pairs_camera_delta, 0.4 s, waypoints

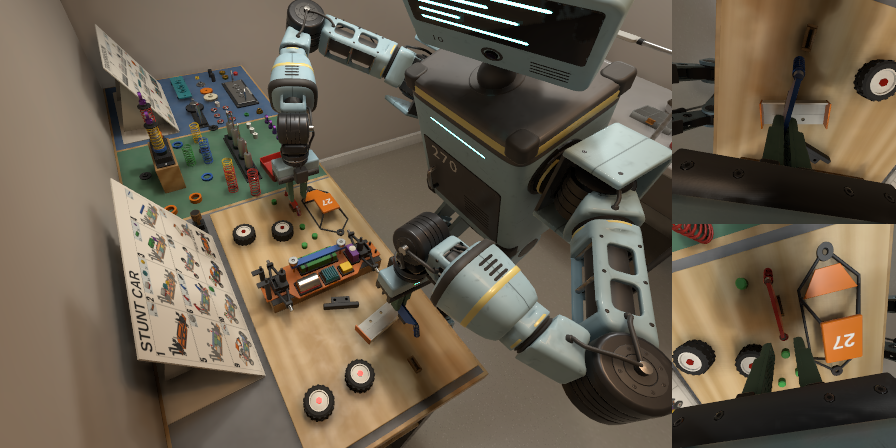R -107 -80 954, -4 67 74, 89 -32 34, 25. L 132 165 729, -4 68 73, -88 32 -35, 4. Base. Camera 742, 4 -68 -73

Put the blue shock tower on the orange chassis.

R: position x=+0 y=+0 z=+0 | L: position x=-46 y=-133 z=+59 rotation rx=+0.0 ry=+0.4 rz=+0.3 grip=-4 | base forward=+0 left=+0 turn_left=+0.0
